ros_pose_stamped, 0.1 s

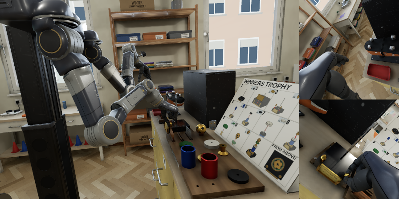R 459 32 60, 4 7 -100, 99 13 5, 0, tips 15 39 123, 16 59 125, 7 45 63, -10 43 56, -22 42 51. L 375 430 261, 0 0 -100, -72 -69 0, 96, tips 15 12 123, 21 -106 124, 4 -106 125, -13 -107 122, -28 -104 102. Base. Camera 287 -770 361, 9 98 -20, 99 -11 -7
right_pose: {position: {x: 0.4593, y: 0.0319, z: 0.0599}, orientation: {x: -0.658, y: -0.752, z: -0.039, w: 0.006}}
right_gripper: {position: 0.0000}
right_thumb: {thumb_x: 0.0149, thumb_y: 0.0387, thumb_z: 0.1234}
right_index: {index_x: 0.0158, index_y: 0.0593, index_z: 0.1247}
right_middle: {middle_x: 0.0069, middle_y: 0.0446, middle_z: 0.0631}
right_ring: {ring_x: -0.0098, ring_y: 0.0433, ring_z: 0.0558}
right_little: {little_x: -0.0215, little_y: 0.0418, little_z: 0.0506}
left_pose: {position: {x: 0.3749, y: 0.4297, z: 0.2608}, orientation: {x: 0.920, y: -0.392, z: -0.001, w: 0.002}}
left_gripper: {position: 0.0960}
left_thumb: {thumb_x: 0.0150, thumb_y: 0.0120, thumb_z: 0.1231}
left_index: {index_x: 0.0211, index_y: -0.1057, index_z: 0.1242}
left_middle: {middle_x: 0.0040, middle_y: -0.1062, middle_z: 0.1253}
left_ring: {ring_x: -0.0125, ring_y: -0.1069, ring_z: 0.1215}
left_little: {little_x: -0.0281, little_y: -0.1044, little_z: 0.1022}
base: {forward: 0.0000, left: 0.0000, turn_left: 0.000}

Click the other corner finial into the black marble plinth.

right_pose: {position: {x: 0.4595, y: 0.0319, z: 0.0628}, orientation: {x: -0.658, y: -0.752, z: -0.041, w: 0.005}}
right_gripper: {position: 0.0004}
right_thumb: {thumb_x: 0.0150, thumb_y: 0.0390, thumb_z: 0.1230}
right_index: {index_x: 0.0157, index_y: 0.0593, index_z: 0.1242}
right_middle: {middle_x: 0.0068, middle_y: 0.0441, middle_z: 0.0638}
right_ring: {ring_x: -0.0099, ring_y: 0.0435, ring_z: 0.0564}
right_little: {little_x: -0.0213, little_y: 0.0414, little_z: 0.0510}
left_pose: {position: {x: 0.3746, y: 0.4296, z: 0.2606}, orientation: {x: 0.920, y: -0.392, z: -0.001, w: 0.002}}
base: {forward: -0.0002, left: -0.0001, turn_left: 0.000}
